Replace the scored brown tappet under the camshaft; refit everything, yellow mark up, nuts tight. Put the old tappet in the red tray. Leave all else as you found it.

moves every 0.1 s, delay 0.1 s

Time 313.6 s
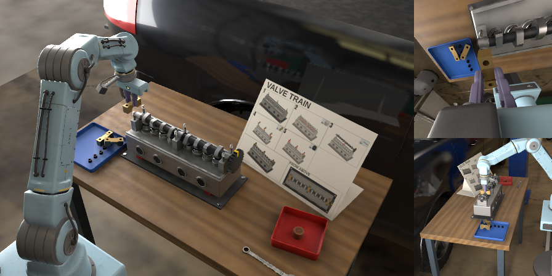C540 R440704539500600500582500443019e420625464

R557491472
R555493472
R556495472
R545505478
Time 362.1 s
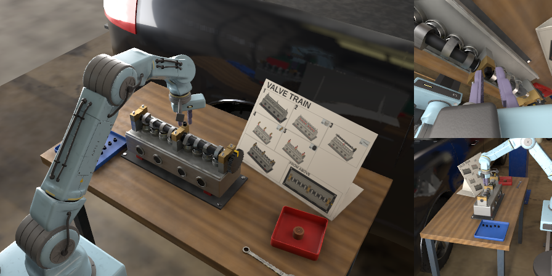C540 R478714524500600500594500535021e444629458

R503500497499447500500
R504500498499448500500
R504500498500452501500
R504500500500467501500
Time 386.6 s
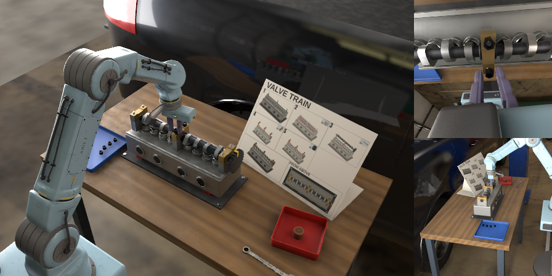C540 R471714516500600500594499465021e436623453

R500500495499444500500
R501500495499446500500
R503500496500447500500
R504500496500447501500
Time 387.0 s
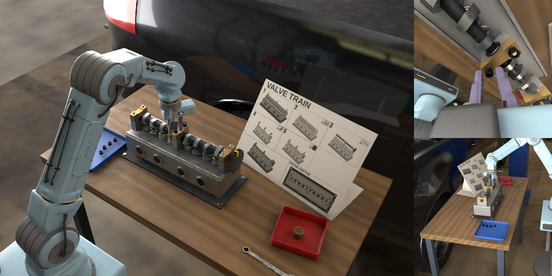C540 R471714514501600499589500546021e441623449

R504500497500448501500
R504500499500453500500
R503500501500468500500
R502500503500483500500
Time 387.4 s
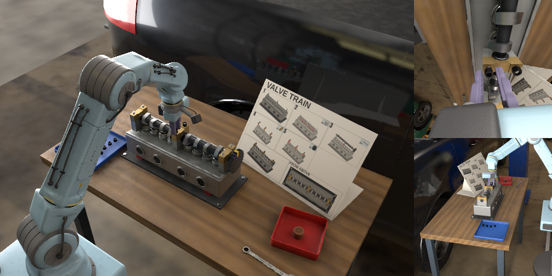C540 R473713513500600500526500597021e447624445

R501500502500494500500
hold
hold
hold
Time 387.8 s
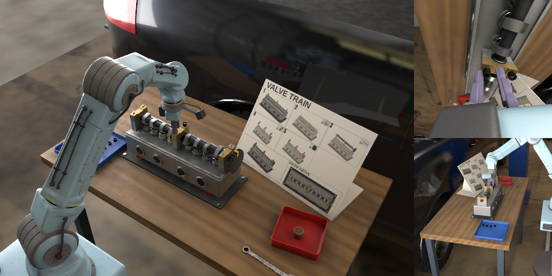C540 R474713514500600500517500599021e448625446

R500500500500500500479
hold
hold
hold
hold
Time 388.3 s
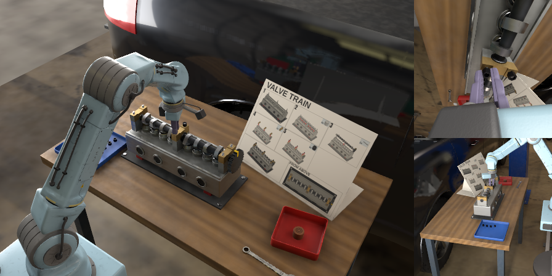C540 R474713514500600500517500599013e448625446

hold
R500500500500509500500
R499501500500530500500
R498501501500547500500
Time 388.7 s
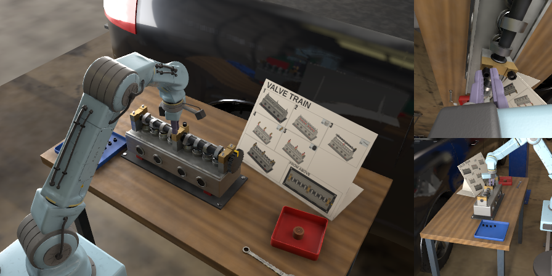C540 R473713514500600500522500598012e447625446

R498501501500553500500
R498501502500555500500
R499501502500555500500
R499501503500555500500
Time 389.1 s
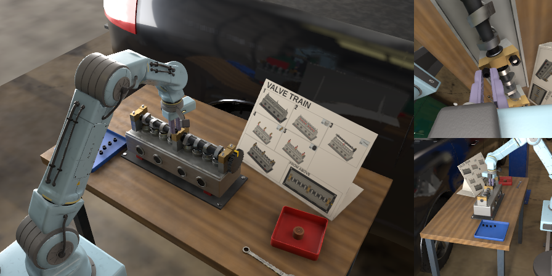C540 R472714514500600500583500555012e442624449

R500501503500555499500
R500501503500555499500
R501501503501555500500
R502501503501555500500
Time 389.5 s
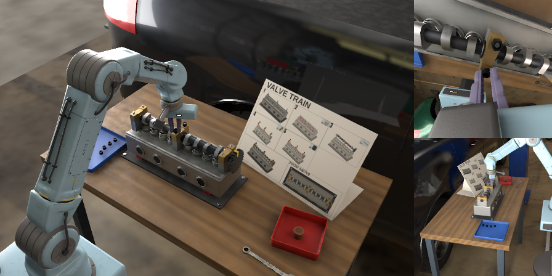C540 R472714516500600500597500476012e437623453

R502501502500555500500
R503501502500555500500
R503501502500556500500
R503501501500557500500
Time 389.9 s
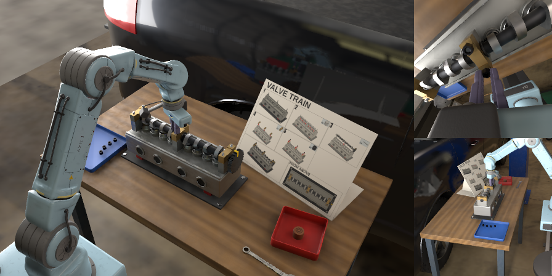C540 R473714517500600500547500412012e432624457

R503501500500557500500
R503501500500558500500
R503501499501558500500
R503501498501558500500
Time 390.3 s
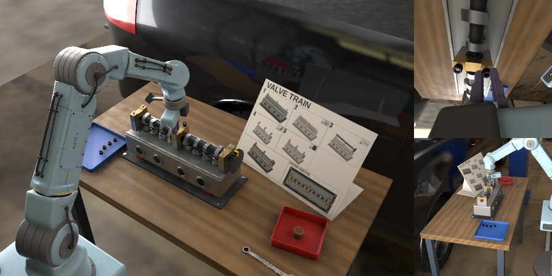C540 R474714517500600500464500407012e427625461

R503501498500557500500
R502501498500558500500
R501501497500558499500
R500501497500557499500
